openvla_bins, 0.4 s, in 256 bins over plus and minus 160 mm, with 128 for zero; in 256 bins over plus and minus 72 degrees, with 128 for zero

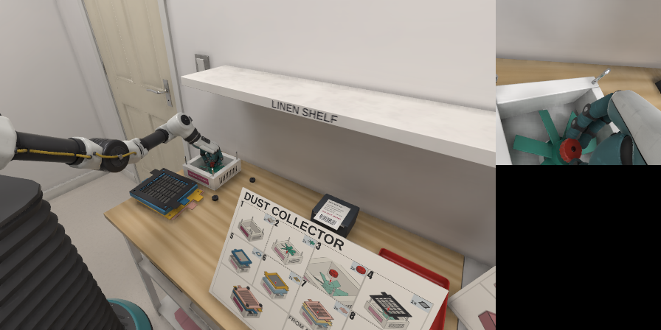R -157 -9 1077, 1 84 55, 100 -6 6, 14, tips 7 33 123, 25 63 125, 6 62 124, -9 41 58, -21 41 52. Base. Camera 647, -1 -83 -55

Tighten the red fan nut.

128 128 128 128 129 129 0 128 124 130 128 129 128 128 130 130 127 129 127 128 128 127 128 128 128
